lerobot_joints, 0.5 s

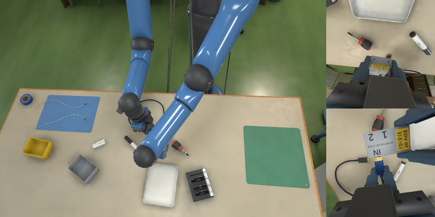R joints -21 16 87 10 -103 -80, 494 -16 115, -5 16 -99, 97 23 -1, 19. L joints -13 44 35 13 -107 26, 538 62 113, -50 -11 -86, 21 -98 0, 50. Torso joints 770. Base. Camera 830 332 1100, -40 -30 -87, -44 89 -10
{"right_j1.pos": -21.1, "right_j2.pos": 16.3, "right_j3.pos": 87.3, "right_j4.pos": 10.0, "right_j5.pos": -102.6, "right_j6.pos": -79.8, "right_grip.pos": 20, "left_j1.pos": -12.9, "left_j2.pos": 44.0, "left_j3.pos": 35.5, "left_j4.pos": 13.1, "left_j5.pos": -107.5, "left_j6.pos": 26.0, "left_grip.pos": 53, "t1.pos": 770.2, "forward.pos": 0.0, "left.pos": 0.0, "turn_left.pos": 0.0}

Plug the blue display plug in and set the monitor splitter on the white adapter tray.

{"right_j1.pos": -21.0, "right_j2.pos": 16.4, "right_j3.pos": 87.1, "right_j4.pos": 10.0, "right_j5.pos": -102.4, "right_j6.pos": -79.5, "right_grip.pos": 0, "left_j1.pos": -13.0, "left_j2.pos": 44.4, "left_j3.pos": 34.7, "left_j4.pos": 13.2, "left_j5.pos": -107.1, "left_j6.pos": 26.0, "left_grip.pos": 42, "t1.pos": 770.3, "forward.pos": -0.1, "left.pos": 0.0, "turn_left.pos": 0.0}
